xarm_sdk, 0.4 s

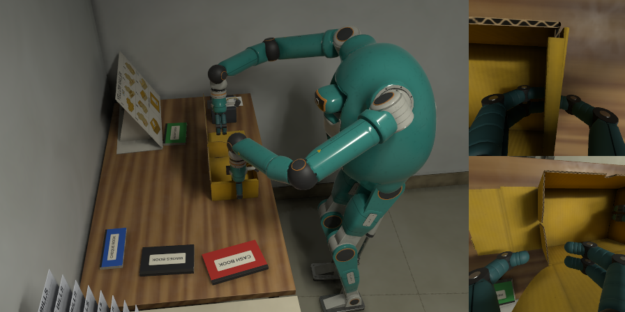R 527 -150 121, 0 22 -98, -2 98 22, 48, tips 0 -33 130, 12 32 130, -12 32 130. L 481 107 22, 1 -2 -100, -1 100 -2, 4, tips 0 13 129, 12 -8 130, -12 -8 130. Base. Camera 567 1420 1238, -5 -78 -62, -100 8 -3
right.set_servo_cartesian([526.9, -149.6, 121.3, 167.2, 0.2, -179.0])
right.set_gripper_position(326)
right.move_thumb(0.0, -33.4, 129.7)
right.move_index(11.5, 31.9, 130.3)
right.move_middle(-11.5, 32.2, 130.4)
left.set_servo_cartesian([481.5, 107.4, 21.5, -179.0, 0.6, -179.5])
left.set_gripper_position(26)
left.move_thumb(0.0, 13.2, 128.8)
left.move_index(11.5, -7.8, 129.6)
left.move_middle(-11.5, -7.6, 130.3)
base.move(0.0, 0.0, 0.0)

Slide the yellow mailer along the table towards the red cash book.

right.set_servo_cartesian([502.9, -201.2, 112.9, 167.8, 0.3, -179.0])
right.set_gripper_position(328)
right.move_thumb(0.0, -34.1, 130.4)
right.move_index(11.5, 32.0, 130.1)
right.move_middle(-11.5, 33.0, 130.6)
left.set_servo_cartesian([486.1, 147.8, 19.5, -179.4, 0.3, -179.5])
left.set_gripper_position(0)
left.move_thumb(0.0, -5.0, 116.4)
left.move_index(11.5, 8.2, 118.6)
left.move_middle(-11.5, 8.8, 119.8)
